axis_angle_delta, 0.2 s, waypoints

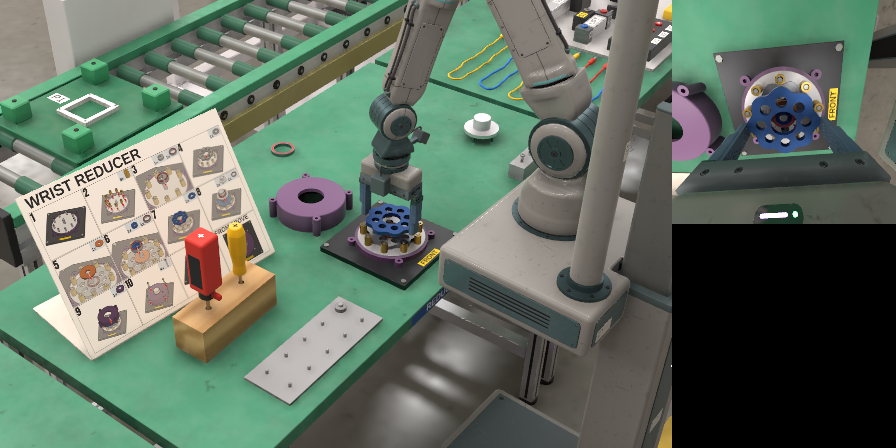R 335 144 72, 0 0 -100, -100 -6 0, 100. Base. Camera -562 1339 1152, 53 -61 -59, -76 -65 0

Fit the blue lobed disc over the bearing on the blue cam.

position: 0.1 0.0 -0.6; rotation: -1.00 -0.09 -0.01 4.6; gripper: 9.0
base: 0.0 0.0 0.0
